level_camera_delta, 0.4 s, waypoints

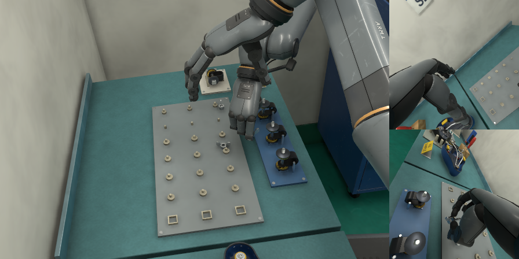R 78 675 731, -1 100 0, -37 -1 -93, 4, tips 17 30 108, 25 56 109, 6 45 65, -13 42 58. L 26 385 550, 0 100 0, 100 0 -1, 96, tips 17 13 122, 29 -106 123, 6 -107 125, -18 -107 121. Camera 753, -6 66 75, 100 8 0

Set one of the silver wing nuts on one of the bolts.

R540490445500472499496t501504498i500496498m500500501r500499501 L500500500
